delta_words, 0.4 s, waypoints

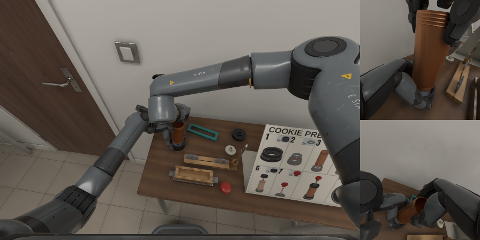R -13 531 389, 0 100 1, 49 -1 87, 46, tips 17 11 124, 26 72 125, 6 75 125, -13 42 57. L -9 675 391, 51 74 -43, -65 1 -76, 63, tips 17 -1 124, 26 -79 125, 6 -83 125, -14 -43 56. Base. Head 0 53. Camera 698, 0 79 61, 100 0 0

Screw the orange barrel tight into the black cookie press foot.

R left 1 down 1 away 1 tipaway 0 close 15t502523497i499488497m500488497r500499500 L down 1 tipaway 0 close 15t499479500i500510499m500510498r500500500 B500500500
